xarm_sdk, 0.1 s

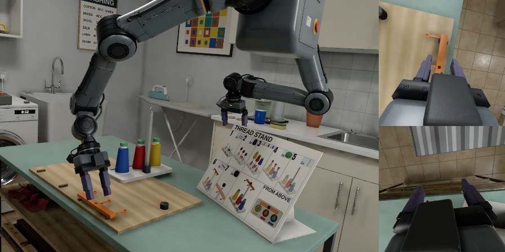R 260 -384 1022, -4 -29 -96, -99 13 0, 94. L 373 338 867, -47 10 -88, 20 98 0, 48. Base. Camera -309 1013 1280, 49 -85 -19, -85 -52 10
right.set_servo_cartesian([260.5, -384.0, 1022.2, 179.8, -17.0, -97.6])
right.set_gripper_position(847)
left.set_servo_cartesian([372.7, 338.4, 867.2, 179.8, -28.7, 168.6])
left.set_gripper_position(434)
base.move(0.0, 0.0, 0.0)

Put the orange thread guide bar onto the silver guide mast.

right.set_servo_cartesian([260.1, -384.3, 1022.2, 179.7, -17.1, -97.6])
left.set_servo_cartesian([370.5, 337.8, 849.2, 179.7, -28.7, 168.6])
